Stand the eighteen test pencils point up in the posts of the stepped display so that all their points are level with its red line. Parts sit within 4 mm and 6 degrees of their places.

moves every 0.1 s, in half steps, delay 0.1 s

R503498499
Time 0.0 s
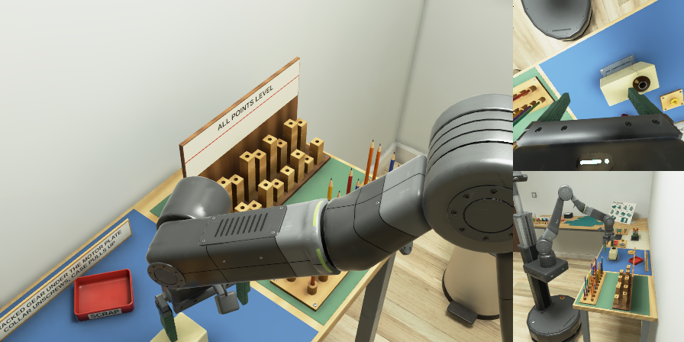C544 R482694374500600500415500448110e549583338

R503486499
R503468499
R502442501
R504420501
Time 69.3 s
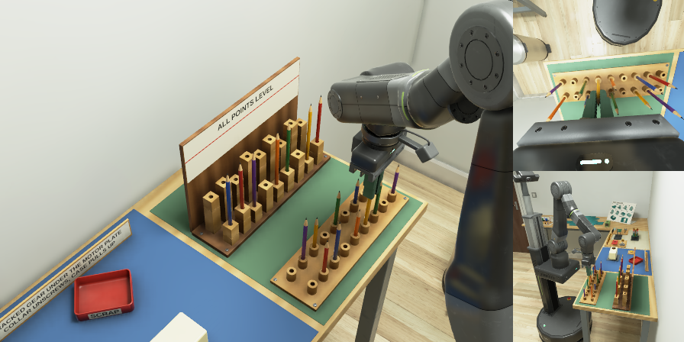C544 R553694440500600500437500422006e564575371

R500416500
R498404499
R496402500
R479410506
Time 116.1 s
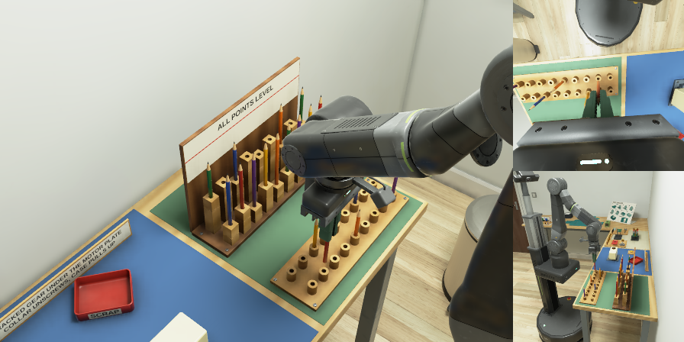C544 R530688412499600500437500422006e565570352

R475420550
R467424564
R463428571
R462434577
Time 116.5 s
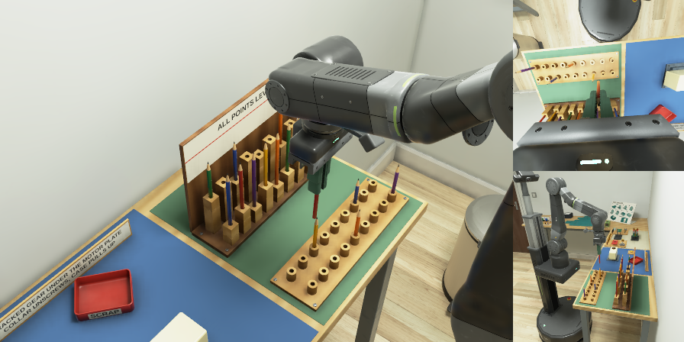C544 R524671424500600499437499422006e566570351

R461438579
R458442582
R457448584
R456454585
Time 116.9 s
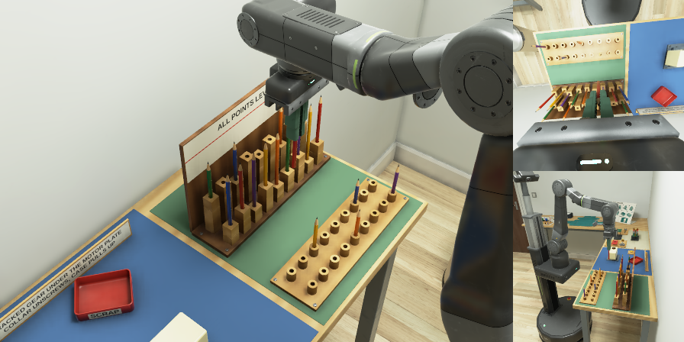C544 R516657441500600499437499422006e559573362

R456466590
R454480594
R457508584
R465540567
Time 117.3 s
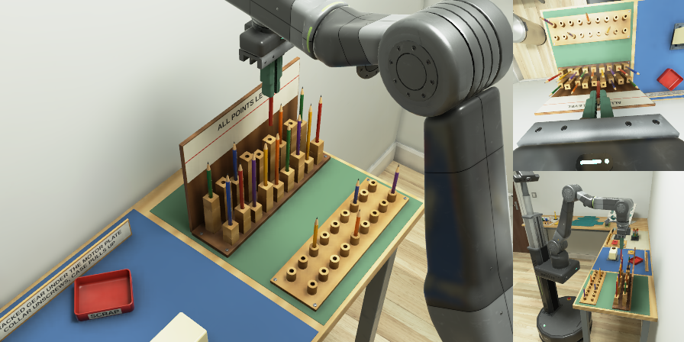C544 R506651461500600499437499422006e548580377

R478570545
R491590522
R498588504
R501568498
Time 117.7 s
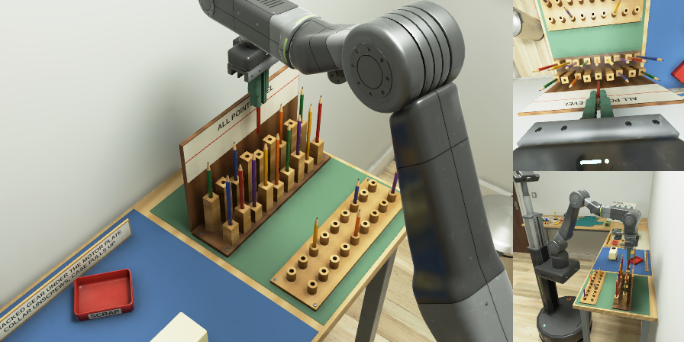C544 R501668470500600499437499422006e541588388

R502544496
R501526498
R501512498
hold
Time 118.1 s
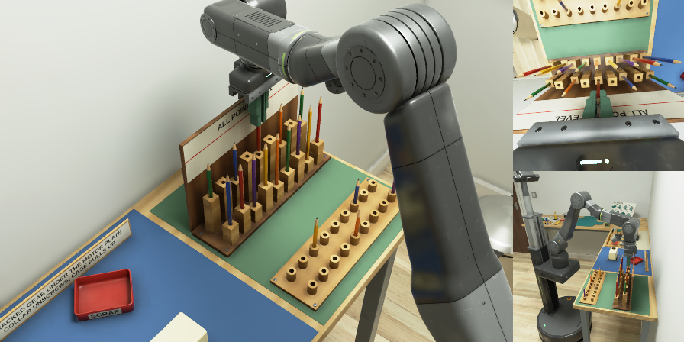C544 R501677470500600500437499422006e540589390

hold
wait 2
R501502498
R501508498
R501512498
